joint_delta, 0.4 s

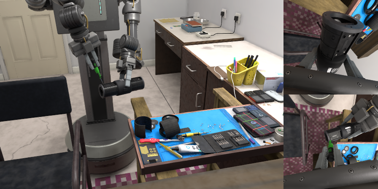R joints 110 -8 -130 54 -47 53 -33, 625 20 254, -14 27 -95, -32 90 30, 16. L joints 19 -2 -23 114 49 -94 -100, 573 142 122, 60 -22 -77, 79 31 53, 69. Torso joints 693. Camera 1620 47 611, -88 15 -46, 18 98 -3

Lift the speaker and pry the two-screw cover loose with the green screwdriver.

R494500503503502491502484 L500501499503500499501481
